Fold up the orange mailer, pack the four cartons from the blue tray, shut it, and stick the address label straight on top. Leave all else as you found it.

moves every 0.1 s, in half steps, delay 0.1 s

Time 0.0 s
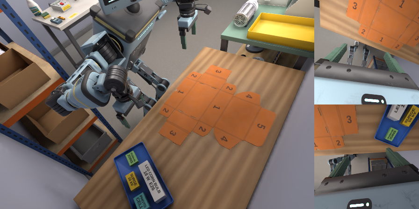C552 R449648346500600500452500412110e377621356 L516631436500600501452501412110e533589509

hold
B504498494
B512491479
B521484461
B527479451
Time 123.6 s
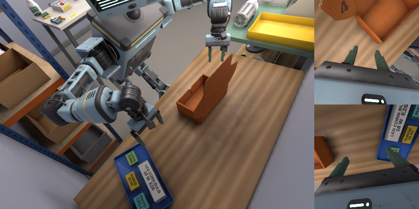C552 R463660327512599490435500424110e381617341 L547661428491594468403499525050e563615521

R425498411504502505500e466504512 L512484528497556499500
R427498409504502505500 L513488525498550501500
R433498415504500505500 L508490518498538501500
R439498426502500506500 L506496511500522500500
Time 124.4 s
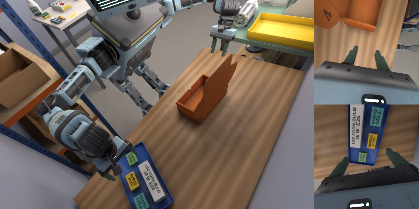C552 R438660297506600496435501424110e372619344 L550657435477594474425500567050e563617525

R502500499
R502500499500500500500
hold
hold
hold
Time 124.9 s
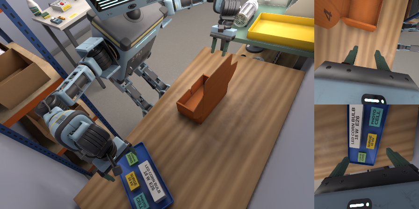C552 R438659297505600495435500424110e372619344 L550657435477594474425500566050e563617525

hold
R499498503 L499500503
hold
R498498501
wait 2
R504504499500502500460
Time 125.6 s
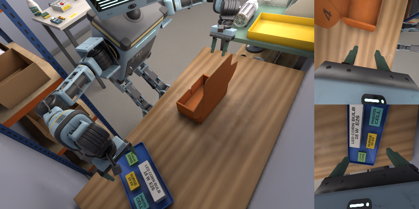C552 R438659297505600495435500424110e372619344 L550657435477594474425500566050e563617526

R526522489497514497460
R550542481492526494460
R562552477491532492463
R559554475491532492500e536502488
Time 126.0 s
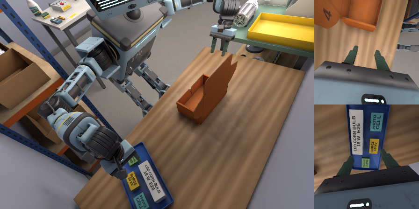C552 R445665294507599491425499433071e375619343 L550657435477594474425500566050e563617526

R554548477491530492500
R549540481491526492500 L500498500
R533530486494518496500
R518516492497510497500
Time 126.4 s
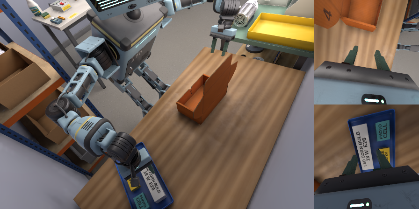C552 R456675290509598483413500451056e384621340 L550657435477594474425500566050e563617526

hold
R502500499
hold
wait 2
R501526504
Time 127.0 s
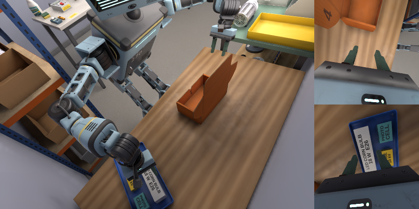C552 R458677289510598482412500453056e386621340 L550657435477594474425500566050e563617526

R502552506500498500500
R501556504
R500546500
R500526500
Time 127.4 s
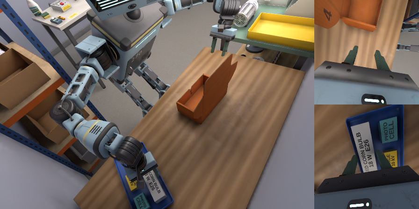C552 R458686290510598482412500452056e386625340 L550657435477594474425500566050e563617526

hold
hold
R500500500500500500497
hold
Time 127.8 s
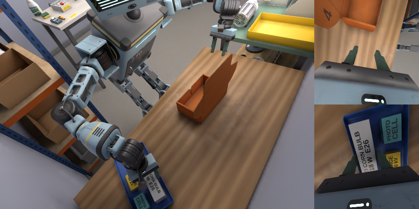C552 R458688290510598482412500452056e386625340 L550657435477594474425500566050e563617526

R500500500500500500497
hold
R500500500500500500497
hold
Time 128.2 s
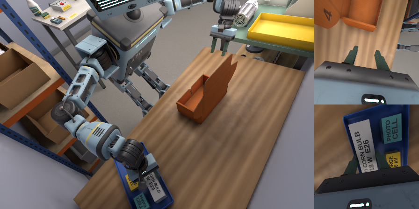C552 R458688290510598482412500452048e386625340 L550657435477594474425500566050e563617526

R500500500500500500497
hold
R500500500500500500497
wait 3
R501460502500498500500
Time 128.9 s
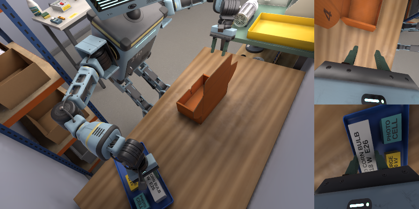C552 R458688290510598482412500452045e386625340 L550657435477594474425500566050e563617526

R501424510500494500500
R508418529500482500500e488470502
R515438550500466500500
R522458571498450501500
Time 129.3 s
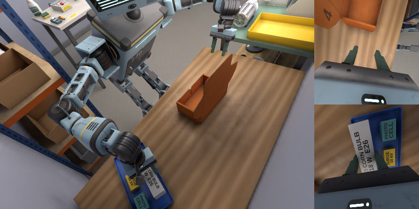C552 R459676293511598483415500447045e384621340 L550657435477594474425500566050e563617526

R527474586500438500500
R530478593500434500500
R529478596500432500500
R529480598500432500500
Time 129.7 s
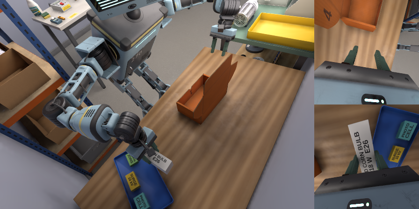C552 R465669313518598489451499413045e380620341 L550657435477594474425500566050e563617526

R533480596502432499500
R538484593502432499500e523488494
R545488588500432500500e537486490
R554492585500432500500e552490491
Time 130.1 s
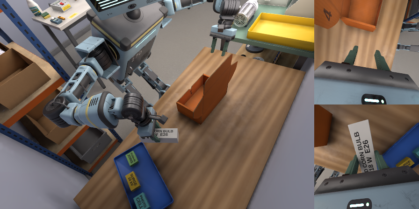C552 R473665334521598500502500400045e385618340 L550657435477594474425500566050e563617526

R560496581500434500500e566494490
R565496577500434500500e576494493
R566500577502434499500e585492496
R570500580502440499500
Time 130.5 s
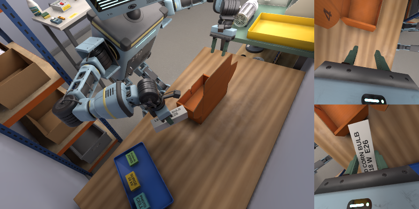C552 R486664352518598510551500414045e401616339 L550657435477594474425500566050e563617526

R570500582500452500500
R573500585500468500500
R576500586499484498500e593494519
R577500588499494498500e596492526
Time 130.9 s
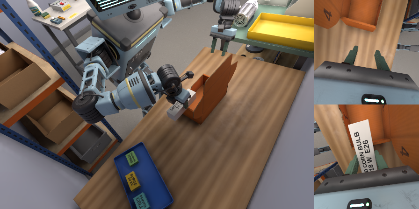C552 R500664368513598516574500433045e417616340 L550657435477594474425500566050e563617526

R577500588e594488533
R573500583
R565498573
R543502551
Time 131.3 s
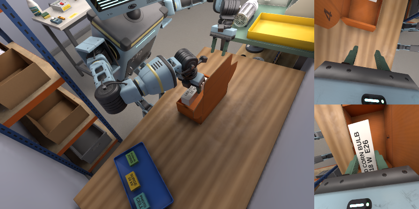C552 R517664387514598515576500435045e438614347 L550657435477594474425500566050e563617526

R522500526502500499500
R507500508
hold
R500498500
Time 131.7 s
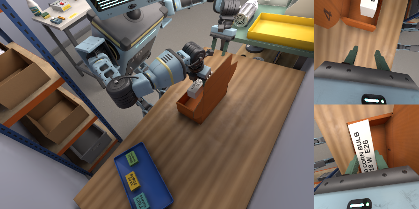C552 R523665395514598516576500435045e446615351 L550657435477594474425500566050e563617526

hold
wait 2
R496520506500504500500
R493542511500508500500e497510497
R494560508
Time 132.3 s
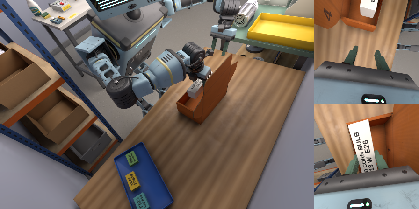C552 R523666395514598516575500434045e445615351 L550657435477594474425500566050e563617526

R497568503
R498572501
R500564500
R500550500
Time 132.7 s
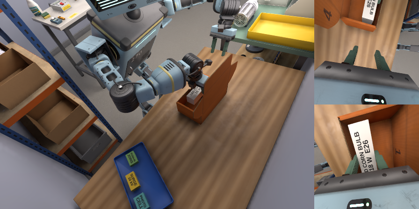C552 R522681396514598516574500433045e445622351 L550657435477594474425500566050e563617526

R500536500500500500509
R500518500
hold
hold
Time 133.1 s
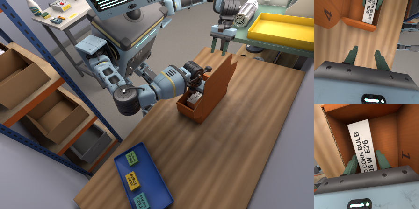C552 R522689396514598516574500433054e446627351 L550657435477594474425500566050e563617526

hold
hold
R499452498e500468500
R496406493500502500500e492444496
R483400481500506500500
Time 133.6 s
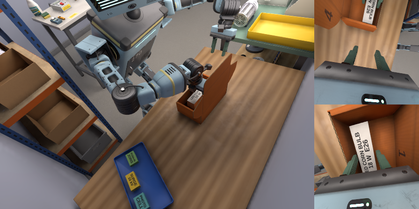C552 R522682396515598516574500433054e446624351 L550657435477594474425500566050e563617526

R465422466500510500497
R448448442500522500500
R436474425500536500500
R428490415500548500500e406490467
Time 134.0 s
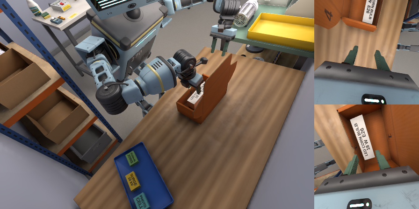C552 R511667384517598513561500421051e431615344 L550657435477594474425500566050e563617526

R426498413501554502500e399492471
R424502414501554502500e400500479
R421504417500554500500e400506486
R416508421500556500500e398508493
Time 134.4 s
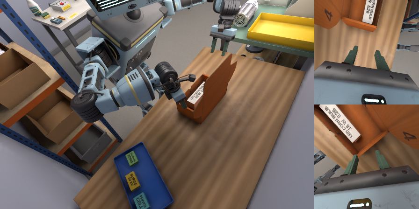C552 R494667365521598505524500403051e408615339 L550657435477594474425500566050e563617526

R411514425501556502500e398510499
R410514429499556503500
R410514429498554501500
R410516429500554500500
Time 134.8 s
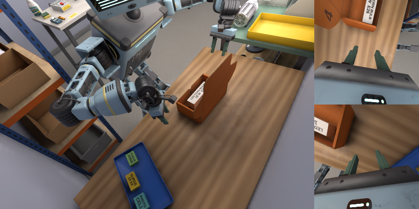C552 R475670348521598496481500402051e386618340 L550657435477594474425500566050e563617526

R408516430501556502500
R408514430501556502500
R411514431500554500500
R411514431500554500500
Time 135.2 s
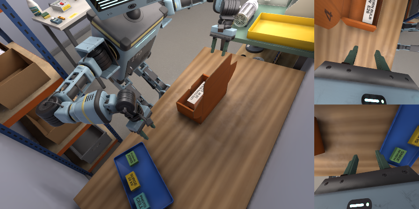C552 R454673333518598488442501418051e367622346 L550657435477594474425500566050e563617526

R411514431498554501500
R417514436501550502500
R428512444501544502500
R451508462500532500500
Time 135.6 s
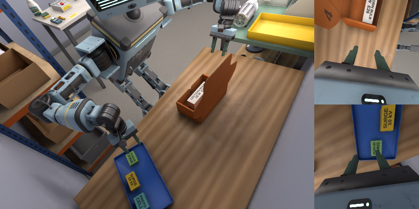C552 R438676320512598483418500443051e357623351 L550657435477594474425500566050e563617526

R474504479498518501500
R489502491
hold
hold
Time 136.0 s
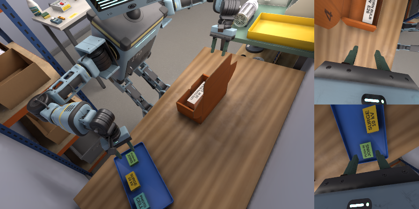C552 R432677316510598481412500453051e354624354 L550657435477594474425500566050e563617526

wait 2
R502526499
R503552497
R503558497
R503552497
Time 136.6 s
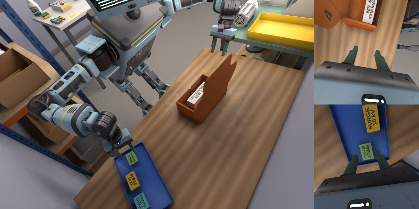C552 R433682316510598481412500453051e354624353 L550657435477594474425500566050e563617526

R502546499
R500540500
R500522500
R500506500
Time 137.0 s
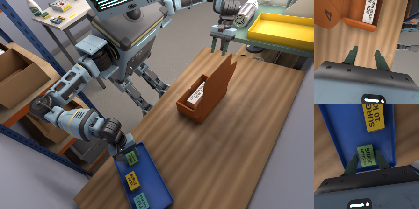C552 R433694316510598481412500453051e356625352 L550657435477594474425500566050e563617526

hold
R498500501500500500497
hold
R500500500502500499497
